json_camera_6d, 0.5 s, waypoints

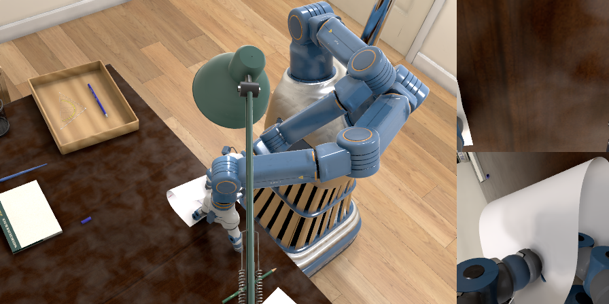R -46 92 1385, -81 58 -4, 41 62 67, 0, tips 0 -5 111, 15 18 117, -16 8 117. L -25 200 1333, -9 67 74, 71 56 -42, 115, tips 0 72 116, 15 -71 117, -15 -70 118. Camera 1175, 13 -63 -77
{"right": {"position": [-0.046, 0.092, 1.385], "rotation": [-0.415, -0.533, 0.738, 0.406, 0.617, 0.674], "gripper": 0.000, "thumb": [0.000, -0.005, 0.111], "index": [0.015, 0.018, 0.117], "middle": [-0.016, 0.008, 0.117]}, "left": {"position": [-0.025, 0.200, 1.333], "rotation": [0.701, -0.485, 0.524, 0.708, 0.565, -0.424], "gripper": 0.115, "thumb": [0.000, 0.072, 0.116], "index": [0.015, -0.071, 0.117], "middle": [-0.015, -0.070, 0.118]}}

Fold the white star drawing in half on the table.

{"right": {"position": [-0.040, 0.089, 1.389], "rotation": [-0.414, -0.533, 0.738, 0.407, 0.617, 0.674], "gripper": 0.000, "thumb": [0.000, -0.005, 0.110], "index": [0.015, 0.018, 0.117], "middle": [-0.015, 0.003, 0.114]}, "left": {"position": [-0.025, 0.201, 1.334], "rotation": [0.700, -0.486, 0.522, 0.709, 0.558, -0.431], "gripper": 0.115, "thumb": [0.000, 0.072, 0.116], "index": [0.015, -0.071, 0.118], "middle": [-0.014, -0.069, 0.118]}}
